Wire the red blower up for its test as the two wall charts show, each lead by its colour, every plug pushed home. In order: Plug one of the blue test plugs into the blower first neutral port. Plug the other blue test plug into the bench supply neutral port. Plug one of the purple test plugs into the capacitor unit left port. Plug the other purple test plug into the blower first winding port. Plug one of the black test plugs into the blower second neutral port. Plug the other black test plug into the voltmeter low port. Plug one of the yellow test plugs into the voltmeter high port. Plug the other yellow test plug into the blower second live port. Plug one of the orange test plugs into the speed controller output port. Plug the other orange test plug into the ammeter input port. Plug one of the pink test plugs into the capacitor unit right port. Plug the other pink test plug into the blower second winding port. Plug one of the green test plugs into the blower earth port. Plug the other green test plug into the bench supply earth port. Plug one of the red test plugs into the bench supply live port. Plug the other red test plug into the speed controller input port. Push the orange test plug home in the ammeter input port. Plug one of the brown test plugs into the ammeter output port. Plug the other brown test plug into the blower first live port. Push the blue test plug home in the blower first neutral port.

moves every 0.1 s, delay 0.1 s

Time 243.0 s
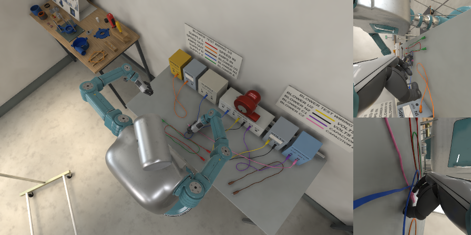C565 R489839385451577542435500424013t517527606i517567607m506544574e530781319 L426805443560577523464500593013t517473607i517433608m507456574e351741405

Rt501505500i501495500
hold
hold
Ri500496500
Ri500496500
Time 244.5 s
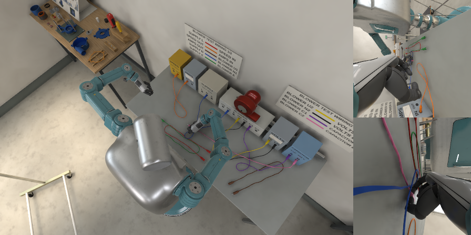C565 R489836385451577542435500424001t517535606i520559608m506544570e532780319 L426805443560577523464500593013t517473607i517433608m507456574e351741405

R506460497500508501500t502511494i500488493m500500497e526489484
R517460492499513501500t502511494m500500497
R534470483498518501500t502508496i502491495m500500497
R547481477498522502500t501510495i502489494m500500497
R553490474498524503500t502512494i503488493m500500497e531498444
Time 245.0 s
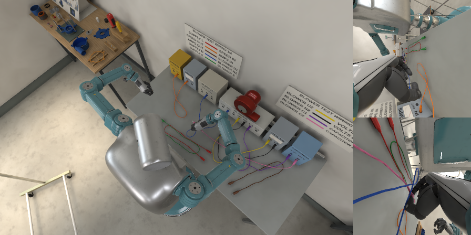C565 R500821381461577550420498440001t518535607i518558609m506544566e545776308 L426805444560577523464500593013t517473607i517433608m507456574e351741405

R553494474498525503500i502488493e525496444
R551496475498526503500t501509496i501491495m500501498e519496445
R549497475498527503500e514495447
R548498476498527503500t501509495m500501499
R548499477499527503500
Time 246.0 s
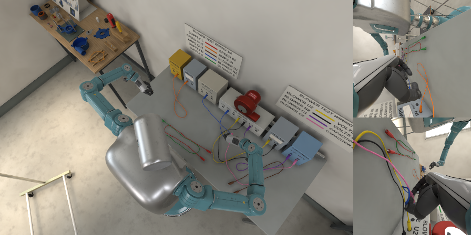C565 R556819357511579561406488533002t518534607i518558609m506545563e560771257 L426805443560577523464500593013t517473607i517433608m507456574e351741405

R552508484500523503500
R550513499500519502500
R542516512500515501500t501510495i502490495
R532516520500510500500t501512493i502489493e502510526
R523511521500506500500t501514492i503487492e502507527
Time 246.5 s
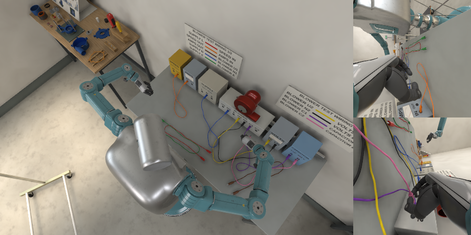C565 R583825357528580553424484564002t518534607i518558609m506545563e559773256 L426805443560577523464500593013t517473607i517433608m507456574e351741405

R517506518t501515491i503485491e501505524
R510502512t502517490i504484490e500503516
R504501505500500499500i503485490e500501507
Rt501512493i502488493m500501499e500499501
Rt501509495i502491495
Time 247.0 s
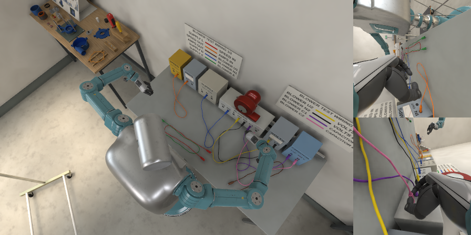C565 R587827362529580553426484565002t518534607i519558609m506545563e559774264 L426805443560577523464500593013t517473607i517433608m507456574e351741405

hold
hold
R501500502502499499500m500499501
R502499503503499498500
R503500504
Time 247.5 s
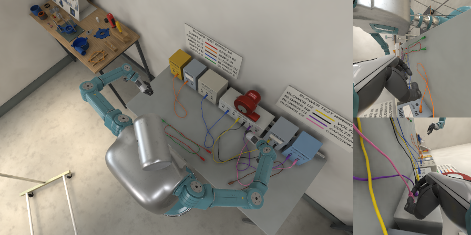C565 R588827363530578555425484564002t518534607i519558609m506545562e559775264 L426805443560577523464500593013t517473607i517433608m507456574e351741405

R504500504
R505500504500499500500
R505499505t500510495i501490495
R504499504t500512494i502489494
Rt500514493i502487493
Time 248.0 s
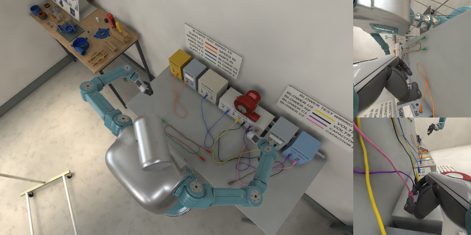C565 R589827364530578556424484563002t519534607i518558608m506545563e559775267 L426805443560577523464500593013t517473607i517433608m507456574e351741405

Rt500515491i503486491
Rt500517490i502484490
Rt501519489i504483489
hold
hold
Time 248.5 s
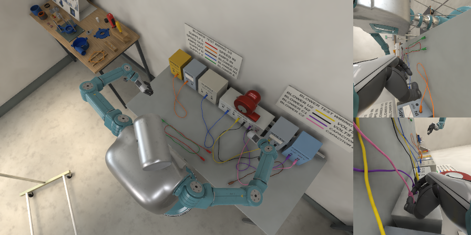C565 R590827365530578556424484563002t519534607i518558608m506545563e559775267 L426805443560577523464500593013t517473607i517433608m507456574e351741405

R506499504500498499500i504483489
R510498506500497499500
R512498508501498499500
R512499509
R509499507
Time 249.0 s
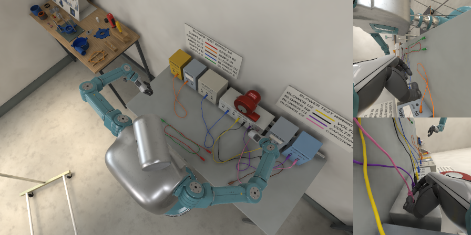C565 R591826366528577557422484560002t521535607i518558608m506545563e558775271 L426805443560577523464500593013t517473607i517433608m507456574e351741405

hold
R507499504
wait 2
R503499502500500500500t499510495i502491495
R499500500t499500500i500499500
R498500499t500499500i500501500
Rt500498500i500502500
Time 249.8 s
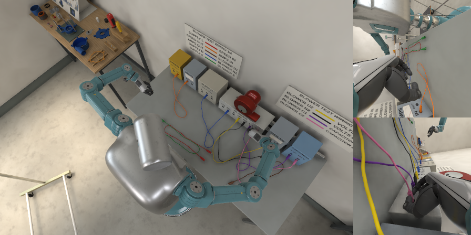C565 R591826366528577557422484560003t522534607i518558608m506545563e559775271 L426805444560577523464500593013t517473607i517433608m507456574e351741405

Rt501497501i500503500
R499499500t500497500i499503500
R497493495t498494501i499507500m500499504
R493486489t496494499m500499506
R483481486500498500500t496497500m500500507
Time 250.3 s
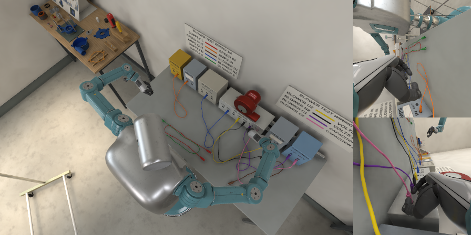C565 R590823364528577557422484560012t520527608i518565608m506544566e559774267 L426805444560577523464500593013t517473607i517433608m507456574e351741405

R470481488500496500500t497500499m500500506e502488469
R454487493500490499500m500500506e501490475
R444492499500484499500e500496487
R439497503499478499500e500501499
R438499505499475498500e500503508
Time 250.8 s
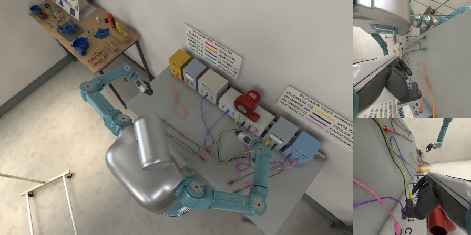C565 R569817361519577561412486546013t517527607i517567608m506544574e560770257 L426805443560577523464500593013t517473607i517433608m507456574e351741405

R440499505500473497500e500504513
R441499504500471497500e500505518
R444499504500471498500e500506523
R445498505500472498500e500506526
R446499504501472497500e499506529
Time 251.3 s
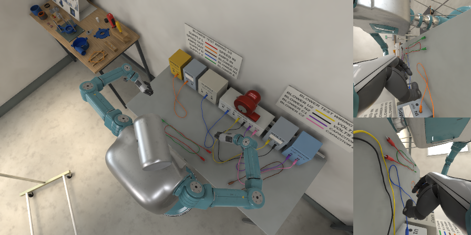C565 R537817362492577563400491499013t517527607i517567608m506544574e560772264 L426805443560577523464500593013t517473607i517433608m507456574e351741405

R446499504501472497500e497506533
R445498504501472498500e495505536
R443499504501472498500
R441499504501472498500
R440499504502474498500
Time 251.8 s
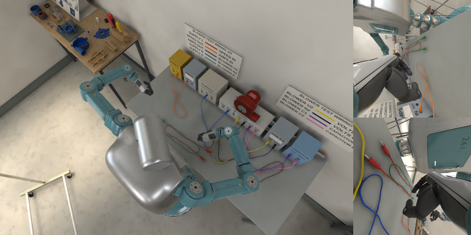C565 R506816363465577554414496450013t517527607i517567608m506544574e557775281 L426805443560577523464500593013t517473607i517433608m507456574e351741405

R443499504502478498500
R449499504501482498500e484502537
R458499503501487499500e486500530
R467499502501491500500
R481499501
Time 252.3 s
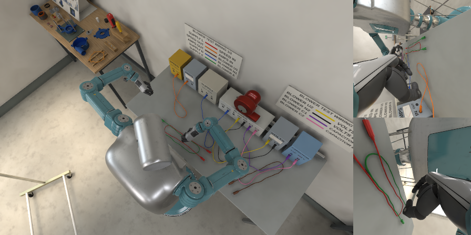C565 R479816363451577542435500424013t517527607i517567608m506544574e549778301 L426805444560577523464500593013t517473607i517433608m507456574e351741405

R493500500500498500500
hold
R501500500
hold
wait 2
B500507500
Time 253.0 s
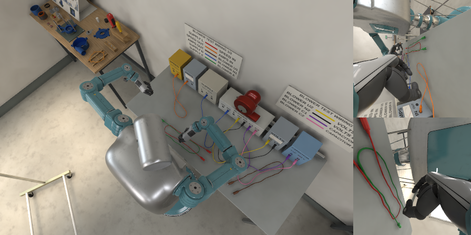C565 R476816363450576540438500422013t517527607i517567608m506544574e547778304 L426805443560577523464500593013t517473607i517433608m507456574e351741405

B500520500
B500534500
B500546500
B500554501
B499559501
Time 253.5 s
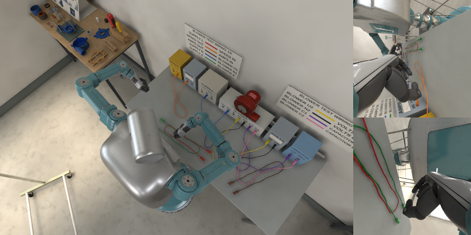C565 R466816372450576540438500422013t517527607i517567608m506544574e537778313 L416805453560577523464500593013t517473607i517433608m507456574e341741414

B499560500
B500556500
B500549500
B500540500
B500528500
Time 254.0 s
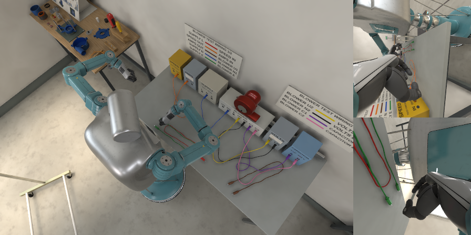C565 R443816394450577540438500422013t517527607i517567608m506544574e514778335 L393805474560577523464500593013t517473607i517433608m507456574e318741436

B500514500
hold
hold
hold
hold
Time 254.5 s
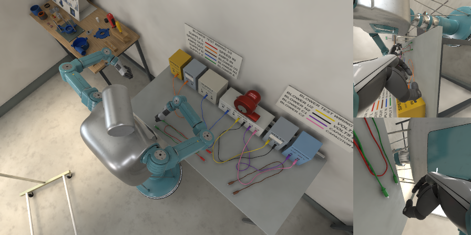C565 R438816399450576540438500422013t517527607i517567608m506544574e509778340 L388804479560577523464500593013t517473607i517433608m507456574e313741441

hold
hold
R500502500
R500510500
R500520501
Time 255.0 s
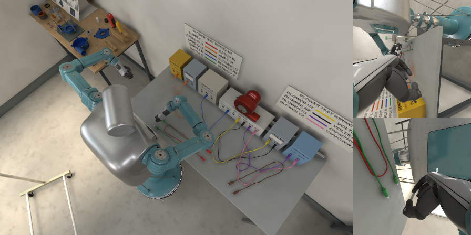C565 R438816399450576540438500422013t517527607i517567608m506544574e508778340 L388805479560577523464500593013t517473607i517433608m507456574e313741441

R500524501
R499523500
R499518500
R500514500
R501508501
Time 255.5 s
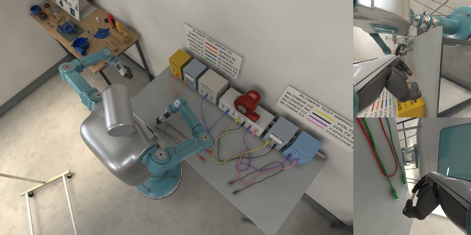C565 R438826399449576540438500422013t517527607i517567608m506544574e506783339 L388805479560577523464500593013t517473607i517433608m507456574e313741441

hold
hold
hold
hold
R500509499
R501517499499499500500
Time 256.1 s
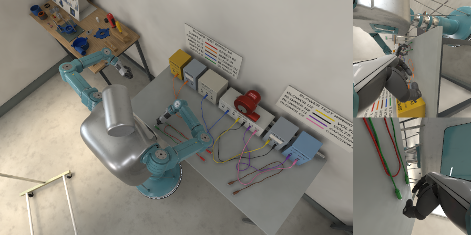C565 R438830400450576540438500422013t517527607i517567608m506544574e505784339 L388805479560577523464500593013t517473607i517433608m507456574e313741441

R501521499
R500520499
R500517499e497504500
R500512500
R500506500
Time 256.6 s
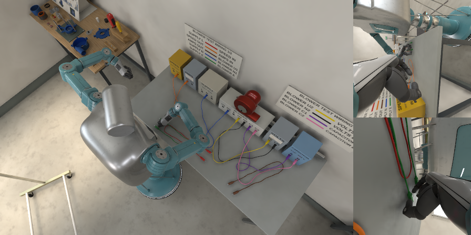C565 R438839399449577539439500421013t517527607i517567608m506544574e502787339 L388805479560577523464500593013t517473607i517433608m507456574e313741441

hold
R500502500
hold
hold
Rt501505500i501495500
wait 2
Ri500495500
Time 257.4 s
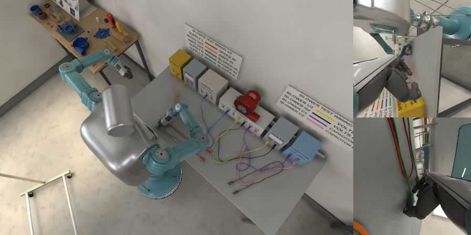C565 R438839399449577539439500421008t517530606i518564607m506544574e502787339 L388805479560577523464500593013t517473607i517433608m507456574e313741441

hold
Rt500501500i500496500
Rt500502500i500496500
Rt500503500i500496500
Rt500499500i500500501
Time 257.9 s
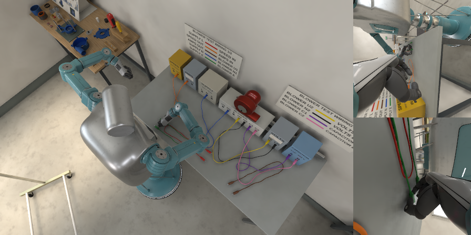C565 R438839399449577539439500421004t517533606i518560607m506544574e502787339 L388805479560577523464500593013t517473607i517433608m507456574e313741441

Rt501505497i501495497m500500499
Rt502511494i502489494m500500497
Rt502516491i503485490
R501496500i503485491m500500497
R501485500t502516491i503484491m500500497
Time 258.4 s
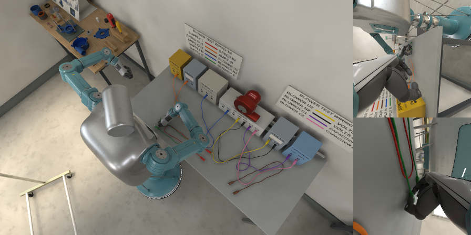C565 R438839399449577539439500421002t518534605i518559607m506544572e502787339 L388805479560577523464500593013t517473607i517433608m507456574e313741441

R502471500500502500500t502514493i502485492m500500497
R505460499500506500500t501510495i501489494m500500497
R518461496500511499500t501507497i501492496m500500497
R536470491500515499500m500500497e527482468
R551481487500519500500t501509496i502491495m500500497e528483457
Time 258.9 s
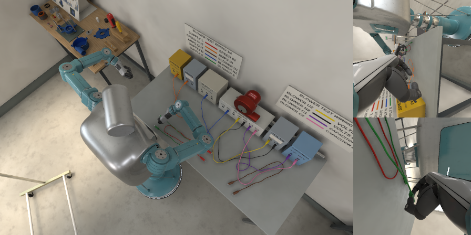C565 R441825399454577543432500427002t518534606i518558608m507544567e509782335 L388805480560577523464500593013t517473607i517433608m507456574e313741441

R556489486500522500500t501511495i501489494m500500497
R557494486499523499500t501509496i501491495
R557496487499524499500t501507496i501493496m500501498
R557497487499525499500
R556497486499526499500
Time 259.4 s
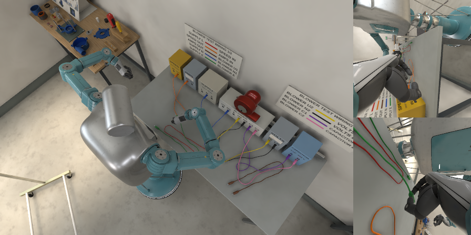C565 R471818393475578557409501459002t518534606i518558608m507544563e520775311 L388805479560577523464500593013t517473607i517433608m507456574e313741441

R556498486499527499500e503484458
R555500487499527499500e501484463
R555501487499527499500e499487467
R556503487499527499500e498488471
R557503486499526499500
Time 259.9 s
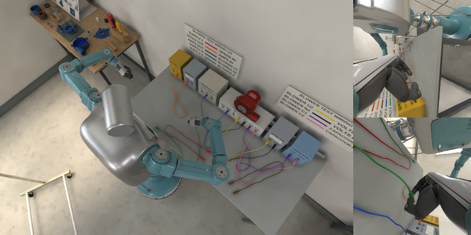C565 R505818387509580560401503511002t518534606i518558608m507545563e522767287 L388805479560577523464500593013t517473607i517433608m507456574e313741441

R557502486498525499500
R557503487498524499500
R557504489499522499500
R555508496499520499500t500508496i501492495
R549513508499517499500
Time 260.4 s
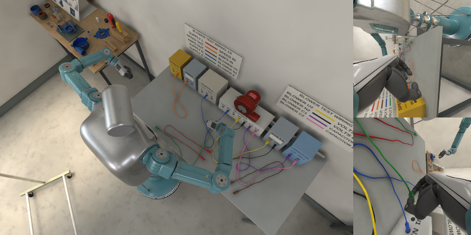C565 R536820381534581548414505551002t518534606i518558608m507545563e522764282 L388805479560577523464500593013t517473607i517433608m507456574e313741441

R541515518499513499500t500510495i502490494e505509526
R531515522500509500500t501512494i503489493e505509530
R522511521500505500500t501513493i503487492
R516506517t501515492i502486491
R510502512t502516491i501484489
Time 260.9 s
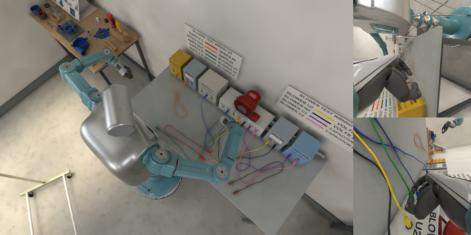C565 R554826390541581541425505566002t517535606i519558608m507545563e523769296 L388805479560577523464500593013t517473607i517433608m507456574e313741441

Rt502515492i502485491
Rt502510495i501489494
R500500500t501506497i500492496m500501499
hold
hold
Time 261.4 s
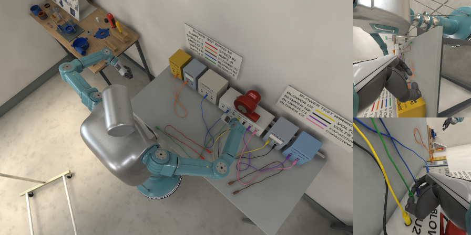C565 R556827392542581541425505566002t517535606i520558608m507545562e523769298 L388805479560577523464500593013t517473607i517433608m507456574e313741441

Rt502507497m500499501
hold
hold
hold
R501500501499500500500
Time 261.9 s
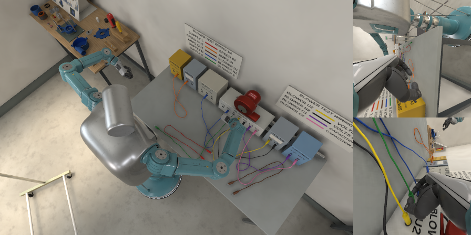C565 R556827392542581541425505566002t518534606i518558608m507545563e523769298 L388805479560577523464500593013t517473607i517433608m507456574e313741441

R502500503499500501500
R503500505
R505500505
R505499505
R505499504500499500500
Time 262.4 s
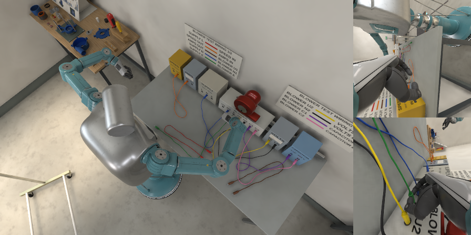C565 R557827393541582540425505566002t518534606i518558608m507545563e523769301 L388805479560577523464500593013t517473607i517433608m507456574e313741441

R504499503t500508496i501492495
Rt500510495i502491494
Rt500512494i502489493
Rt500514493i503488492
Rt500515492i503486491
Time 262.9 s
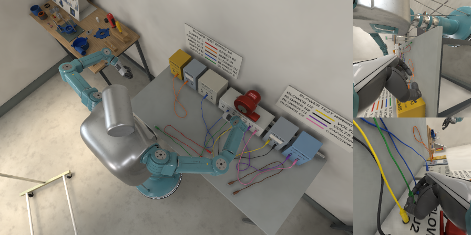C565 R558827394540582541424505565002t519534606i518558607m507545563e523770303 L388805479560577523464500593013t517473607i517433608m507456574e313741441

Rt500517490i503485490
hold
hold
Rt500516491
hold
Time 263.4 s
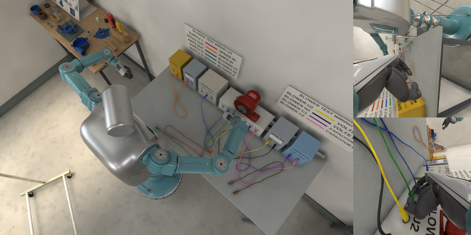C565 R558827394541582541424505565002t519535606i520558607m507545563e523770303 L388805479560577523464500593013t517473607i517433608m507456574e313741441

hold
hold
hold
hold
R505500504500499500500
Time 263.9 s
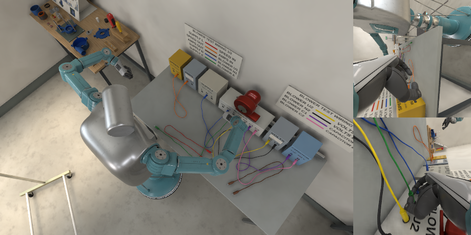C565 R558827394540582541424505565001t519535606i520558607m507545563e523770303 L388805479560577523464500593013t517473607i517433608m507456574e313741441

R509499506500497500500
R510499508
R511499509500499499500
R510499508
hold
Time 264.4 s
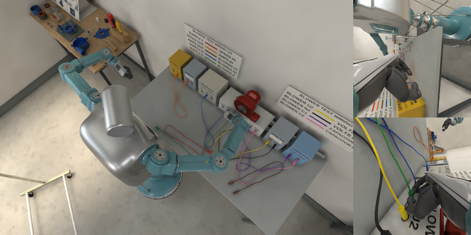C565 R560827396539582541422506562001t520535605i520558608m507545563e523770307 L387804479560577523464500593013t517473607i517433608m507456574e313741441

hold
hold
hold
R496499495
R485500485500501500500
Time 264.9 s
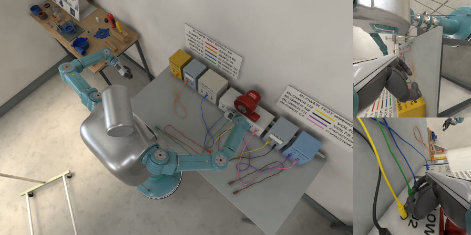C565 R560827397539582541422506562002t520535606i520558608m507545563e523770306 L387805479560577523464500593013t517473607i517433608m507456574e313741441

R474500475500504500500
R468499469501508500500t502515491i502486491e497489449
R468499467502513499500t503510494i501489494m500501499
R468500468503518499500
R468500470503519500500t502512494i503488493
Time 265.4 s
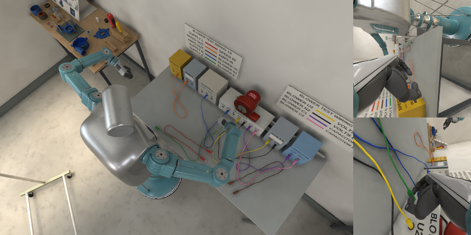C565 R549826384545581537430506571001t518535606i518558608m507545563e523766287 L388805479560577523464500593013t517473607i517433608m507456574e313741441

R470499474504517500500t501514492i501487491
R474499477503517500500t501516491i500485490m500499501e484504471
R479504476503519499500t503515491e481512473
R486511472503522498500t504516491i498484489e481512476
R501516480503520498500t505515492i501484490e486515487
